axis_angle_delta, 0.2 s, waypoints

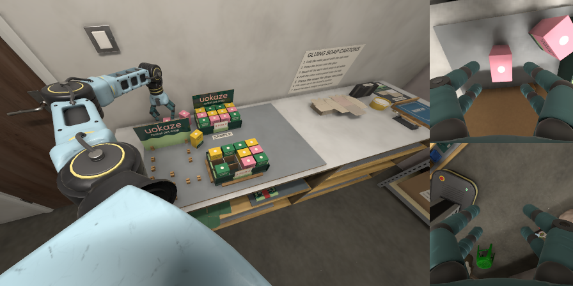R 403 -389 238, 0 0 -100, 45 -89 0, 58, tips 19 -37 131, 19 37 131, -19 38 131, -19 -37 131. L 362 648 131, 0 0 -100, 78 -62 0, 59, tips 18 38 131, 19 -37 131, -19 -38 131, -19 38 131. Base. Head 43 50. Camera 109 53 614, 47 44 -77, 68 -73 0

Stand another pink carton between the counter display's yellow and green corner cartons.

right position: 0.0 0.0 0.0; gripper: 5.8; thumb: 0.0 -0.1 0.0; index: 0.0 0.1 -0.1; middle: 0.0 0.0 0.0; ring: 0.0 -0.1 0.0
left position: 0.0 0.0 -1.0; rotation: -0.09 -0.05 0.99 2.3; gripper: 5.0; thumb: 0.0 -0.5 0.0; index: 0.0 0.5 0.0; middle: 0.0 0.5 0.0; ring: 0.0 -0.5 0.0
base: 0.0 0.0 0.0
head: -0.1 0.0
